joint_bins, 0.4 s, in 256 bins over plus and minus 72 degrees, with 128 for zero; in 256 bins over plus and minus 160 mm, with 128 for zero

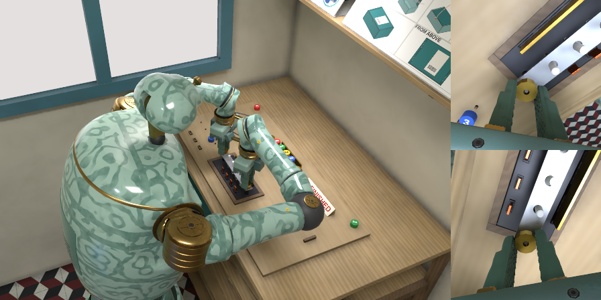R joints 96 4 -80 103 -142 126 109, 416 50 71, 0 0 -100, 83 56 0, 23. L joints 77 53 -56 131 138 -139 -109, 415 224 70, 0 0 -100, -81 -58 0, 22. Torso joints 197. Base. Camera -89 -834 1080, 33 68 -65, 91 -41 2

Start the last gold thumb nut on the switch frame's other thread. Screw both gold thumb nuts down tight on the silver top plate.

127 127 128 127 126 129 184 0 125 127 131 127 129 124 74 1 129 128 128 128
